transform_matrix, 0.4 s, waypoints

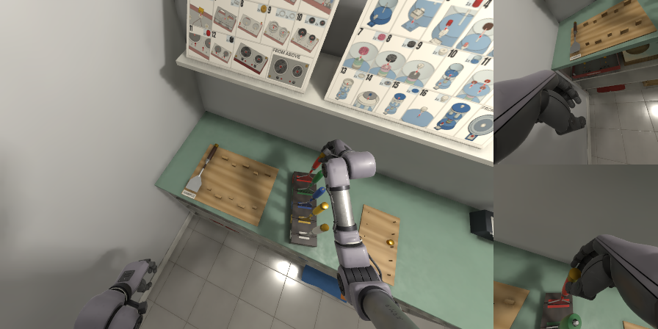R 553 -351 321, 20 26 -95, 80 -60 0, 30, tips 15 24 124, 22 69 125, 5 69 125, -12 41 62, -27 38 57. L 195 337 214, -21 -1 -98, -98 4 21, 26, tips 15 -26 124, 22 -68 126, 5 -68 126, -11 -40 66, -27 -38 59. Base. Camera 221 -7 992, 44 -5 -90, -11 -99 0
right matrix: 0.561 0.804 0.198 0.553 0.760 -0.595 0.260 -0.351 0.327 0.005 -0.945 0.321; gripper: 0.030; thumb: 0.015 0.024 0.124; index: 0.022 0.069 0.125; middle: 0.005 0.069 0.125; ring: -0.012 0.041 0.062; little: -0.027 0.038 0.057
left matrix: -0.036 -0.977 -0.211 0.195 -0.999 0.039 -0.007 0.337 0.015 0.211 -0.977 0.214; gripper: 0.026; thumb: 0.015 -0.026 0.124; index: 0.022 -0.068 0.126; middle: 0.005 -0.068 0.126; ring: -0.011 -0.040 0.066; little: -0.027 -0.038 0.059
base: 0.000 0.000 0.000

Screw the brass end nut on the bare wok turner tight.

right matrix: 0.084 0.996 0.032 0.554 0.938 -0.090 0.336 -0.351 0.337 0.002 -0.941 0.323; gripper: 0.019; thumb: 0.015 0.029 0.124; index: 0.021 0.061 0.125; middle: 0.005 0.064 0.125; ring: -0.012 0.040 0.066; little: -0.027 0.038 0.060
left matrix: -0.036 -0.977 -0.211 0.195 -0.999 0.038 -0.004 0.337 0.012 0.211 -0.978 0.214; gripper: 0.027; index: 0.023 -0.068 0.126; ring: -0.012 -0.040 0.065
